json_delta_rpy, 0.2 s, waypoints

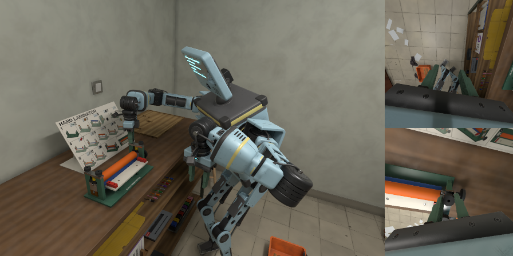R 545 -176 160, 0 0 -100, -36 -93 0, 27. L 380 338 221, 0 0 -100, 51 -86 0, 48. Base. Camera 673 918 719, -37 -83 -41, -92 38 5

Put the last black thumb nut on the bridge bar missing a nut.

{"right": {"position": {"x": 0.0, "y": -0.6, "z": -1.9}, "rotation": {"roll": 0.0, "pitch": 0.0, "yaw": -23.0}, "grip": 0.00}, "left": {"position": {"x": 0.1, "y": -0.3, "z": 0.1}, "rotation": {"roll": 0.1, "pitch": -0.2, "yaw": 0.2}, "grip": 0.45}, "base": {"forward": 0.4, "left": 0.4, "turn_left": 0.0}}
